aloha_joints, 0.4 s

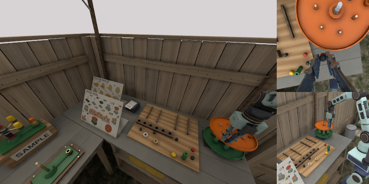R joints 8 26 5 98 -1 56 -17, 527 -26 210, 1 2 -100, 25 -97 -2, 19. Torso joints 423. Base. Camera -12 191 727, 64 52 -57, 63 -77 0
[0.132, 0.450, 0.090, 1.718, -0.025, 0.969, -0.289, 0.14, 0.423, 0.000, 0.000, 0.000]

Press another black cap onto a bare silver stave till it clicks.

[0.210, 0.651, 0.069, 1.351, -0.025, 1.123, -0.396, 0.00, 0.423, 0.000, 0.000, 0.000]
